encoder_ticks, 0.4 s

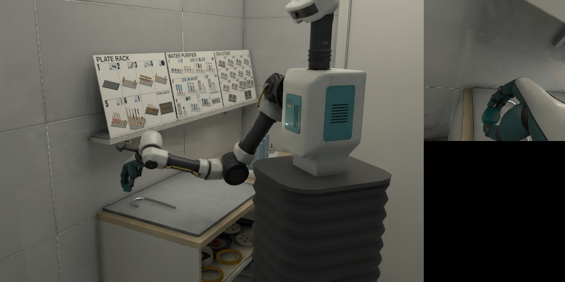R joints 19 18 90 -19 -88 78, 503 -444 128, 23 0 -97, 19 -98 4, 24, tips 15 26 124, 24 65 125, 7 65 125, -10 43 56, -22 42 51. Torso joints 425. Base. Camera 686 1026 654, -32 -92 -24, -94 33 0
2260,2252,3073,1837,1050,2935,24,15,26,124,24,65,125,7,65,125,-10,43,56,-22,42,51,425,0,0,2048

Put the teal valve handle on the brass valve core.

2194,2280,3322,1800,938,2848,9,17,47,118,23,55,123,6,55,121,-10,43,56,-21,42,51,425,0,0,2048
